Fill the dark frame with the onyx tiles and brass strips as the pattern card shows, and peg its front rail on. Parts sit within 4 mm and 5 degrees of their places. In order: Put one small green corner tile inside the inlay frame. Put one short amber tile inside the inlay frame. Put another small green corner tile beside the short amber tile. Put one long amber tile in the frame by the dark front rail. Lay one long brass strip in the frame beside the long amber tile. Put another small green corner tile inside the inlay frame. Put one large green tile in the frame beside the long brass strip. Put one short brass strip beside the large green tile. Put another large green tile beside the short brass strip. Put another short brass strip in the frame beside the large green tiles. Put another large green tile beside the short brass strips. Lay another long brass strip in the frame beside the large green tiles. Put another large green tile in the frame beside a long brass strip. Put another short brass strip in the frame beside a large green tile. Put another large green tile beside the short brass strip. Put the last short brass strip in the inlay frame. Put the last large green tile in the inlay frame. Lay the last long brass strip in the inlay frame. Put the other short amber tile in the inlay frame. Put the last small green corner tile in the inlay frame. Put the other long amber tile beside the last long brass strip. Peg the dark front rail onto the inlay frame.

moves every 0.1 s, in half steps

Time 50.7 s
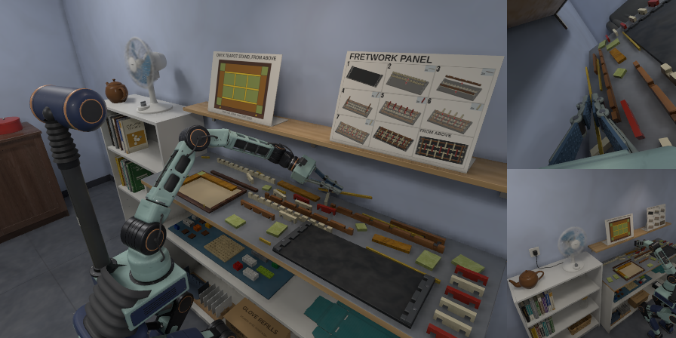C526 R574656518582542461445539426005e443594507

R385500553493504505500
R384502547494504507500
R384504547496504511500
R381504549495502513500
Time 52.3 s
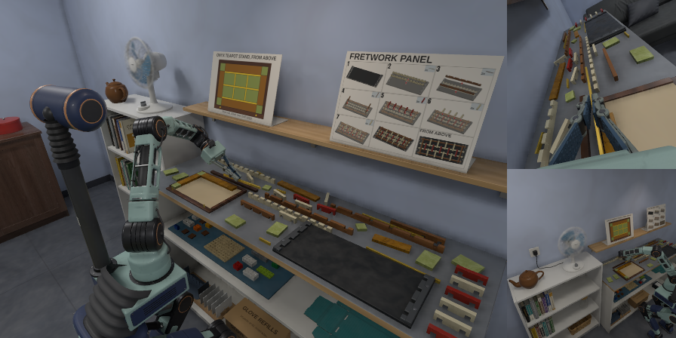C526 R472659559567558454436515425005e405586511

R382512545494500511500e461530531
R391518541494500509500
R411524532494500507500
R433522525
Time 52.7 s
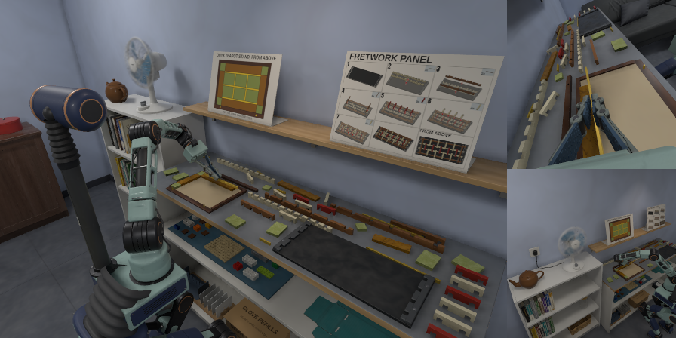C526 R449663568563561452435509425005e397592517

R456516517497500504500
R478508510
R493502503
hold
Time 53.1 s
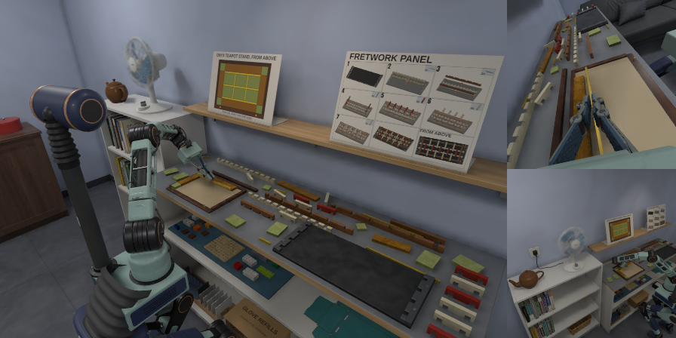C526 R443665571563561451435507425005e396595520

hold
R500504502498504500500
R498508502496506499500
R500514500
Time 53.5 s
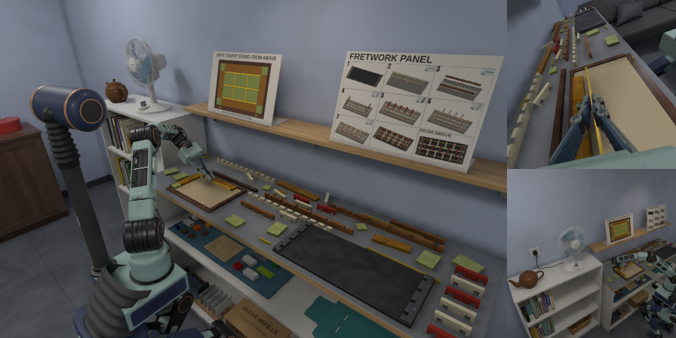C526 R442666571561561449433506426005e396597521

R500516500500502500500
R500516500
R498516502
R492510507
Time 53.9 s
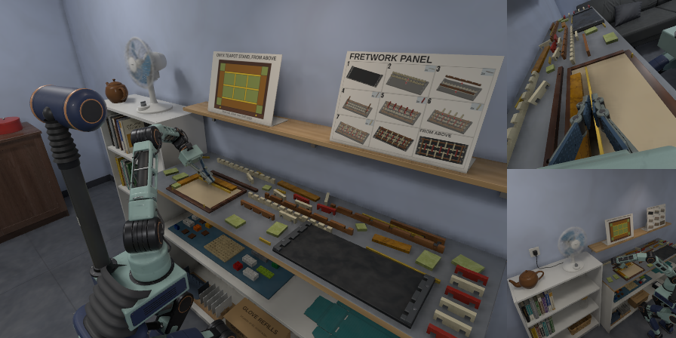C526 R442669571561561449432506427005e396598522

R490504510
R492504507
hold
R500504500
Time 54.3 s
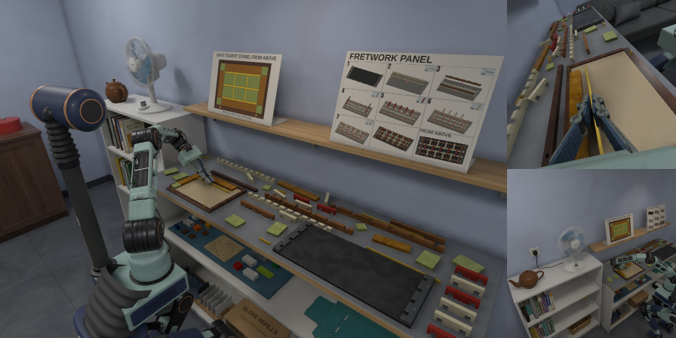C526 R441670572561560448432506427005e395600524

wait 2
R500496500
R500486500
R500474500
R500470500
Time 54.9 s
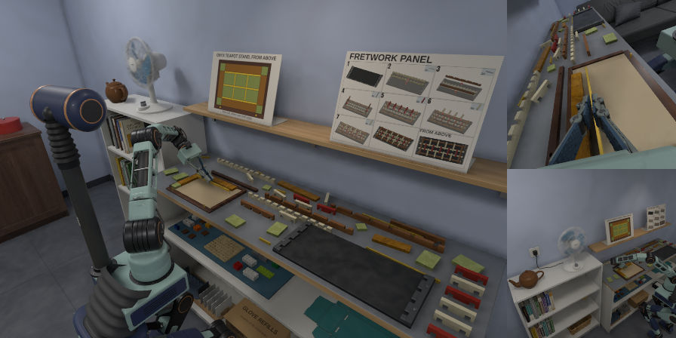C526 R441667572561561449432506427005e396599523

R500480500
hold
hold
R506504493
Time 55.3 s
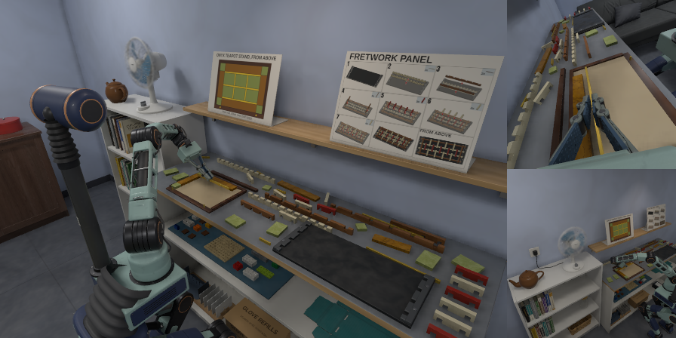C526 R441665572561561449432506427005e396598522

R510508490
R508512493
R502516498
R498518500
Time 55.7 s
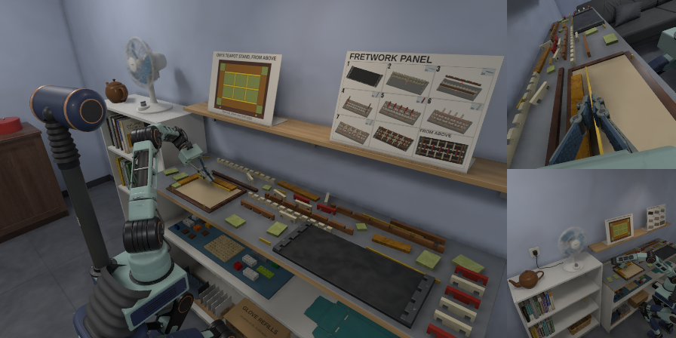C526 R442668571561561449432506427005e396598522

R498516502
R492510507
R490504510
R492502507
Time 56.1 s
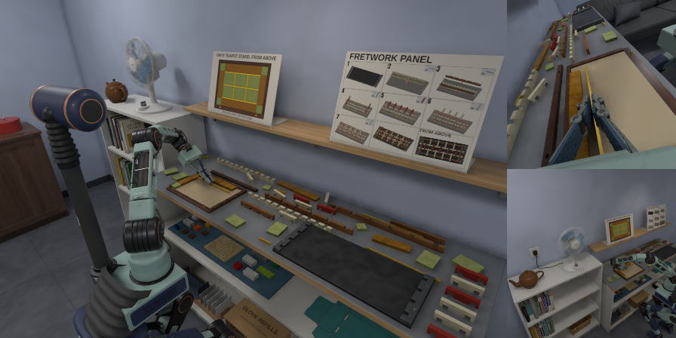C526 R441670572561560448432506427005e396600523

R498504502
R500504500
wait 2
R500504500500500500510
R500504500500500500507
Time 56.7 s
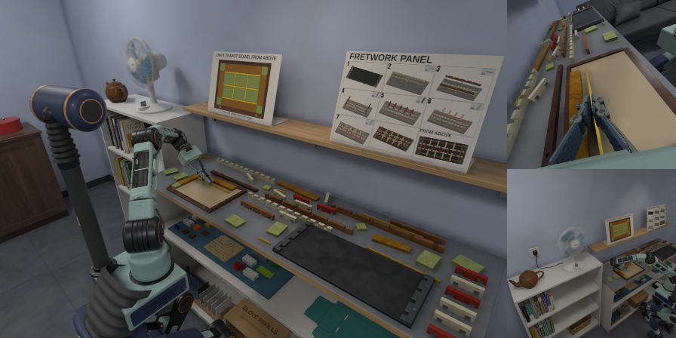C526 R441670572561560449432506427007e395600524

hold
hold
R500494500
R500482500
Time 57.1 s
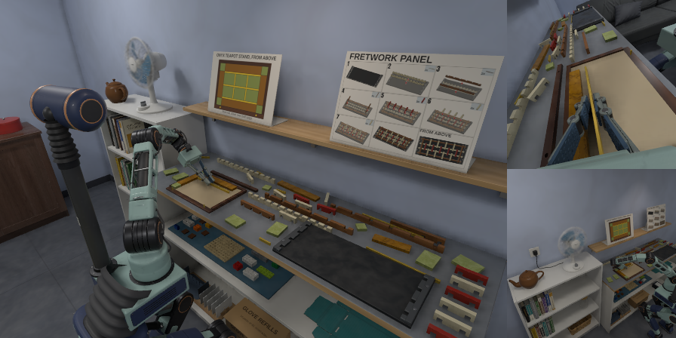C526 R441670572561560449432506427013e395600524

R501478496508500510487
R500484490522498529500
R501492484534498544500
R499498484537500547500
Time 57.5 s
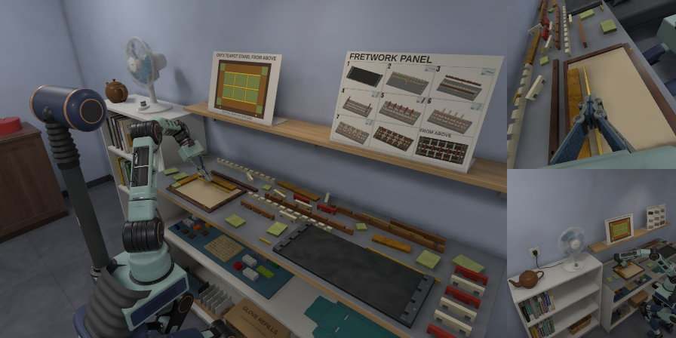C526 R441667570548578459432504427000e401588513

R499500484539500547500
R499500484539498547500
R502502482539498547500
R502504482537498549500
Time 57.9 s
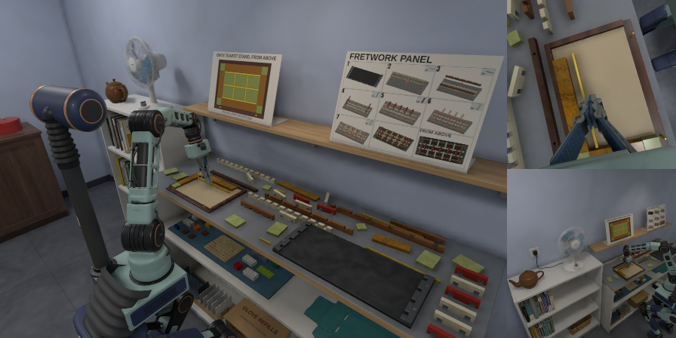C526 R441667567517598486432502427000e411574493

R503508486529500537500
R501518494515500517500
R502522502503500505500
R505516507
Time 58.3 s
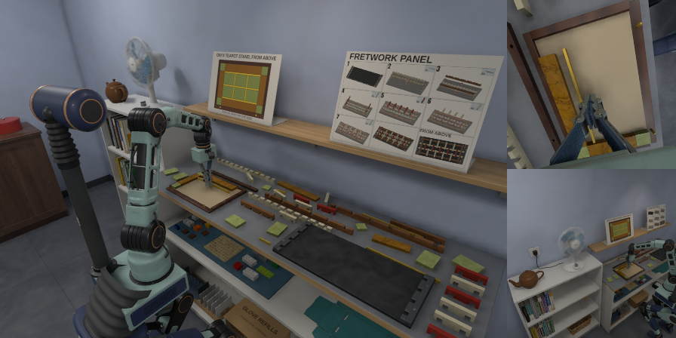C526 R441670565501600500432500427000e414571485

R510508510
R512504513
R516502513
R515500515
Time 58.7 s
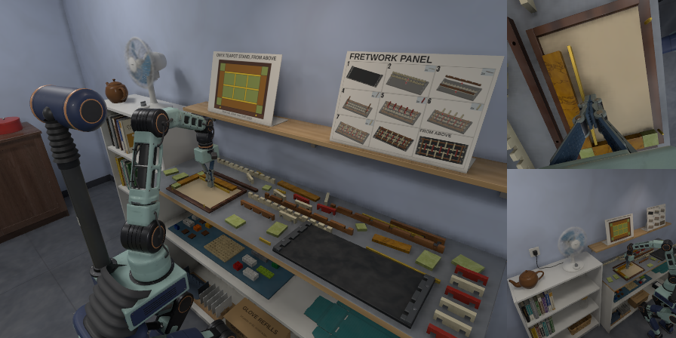C526 R444671568501600500432500427000e415572488

R514500513
R509500508
R503500505
hold
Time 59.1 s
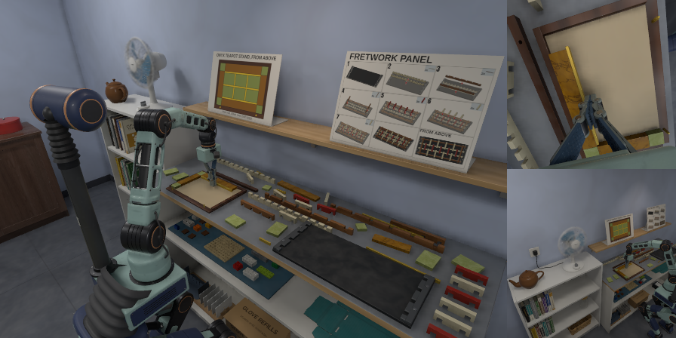C526 R446672569500600499432500427000e416573490

R502500502
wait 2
R498498500
R495494497
R495480495
R501466496
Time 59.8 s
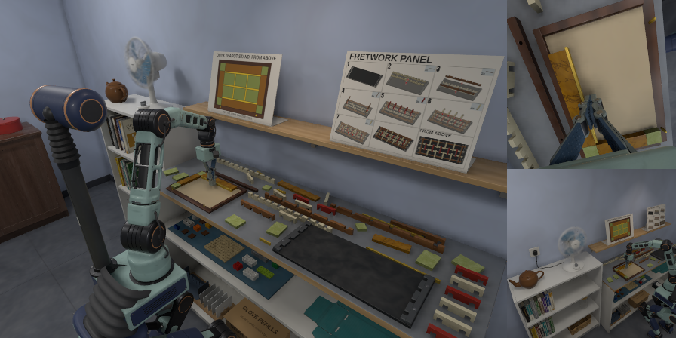C526 R445670569501600500431500427000e416573489

R519458496496498491500
R540460494489498483540
R559466492487496475500
R576476487484496468500
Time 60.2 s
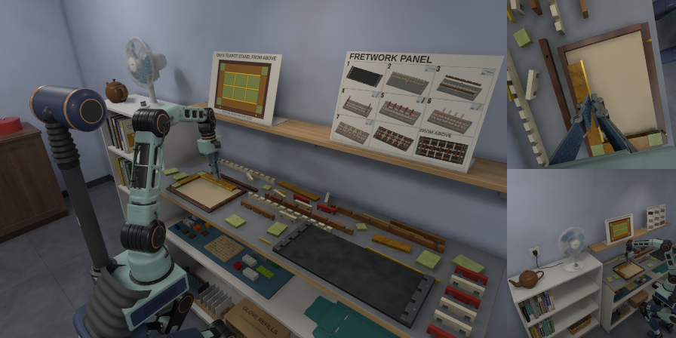C526 R453661567512599494433504426009e415573490

R581486486483496464500
R583494485482496461500e487514532
R583498485481496463500
R581500486481496463500
